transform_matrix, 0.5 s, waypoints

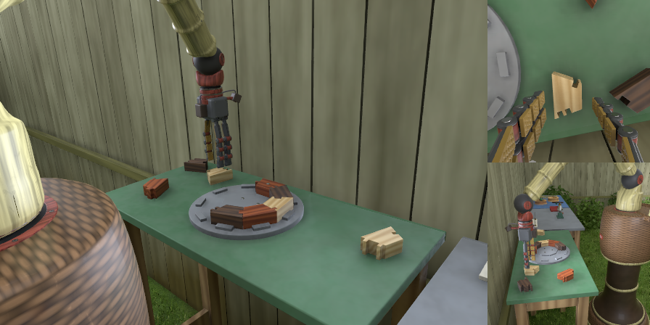R 678 325 71, 0 -1 -100, 18 98 -1, 68. Base. Camera -9 -478 416, 67 67 -33, 70 -72 -5
matrix: -0.984 0.180 -0.002 0.678 0.180 0.984 -0.006 0.325 0.001 -0.006 -1.000 0.071; gripper: 0.068
base: 0.000 0.000 0.000

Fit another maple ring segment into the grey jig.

matrix: -0.983 0.183 -0.001 0.676 0.183 0.983 -0.004 0.324 0.000 -0.004 -1.000 0.049
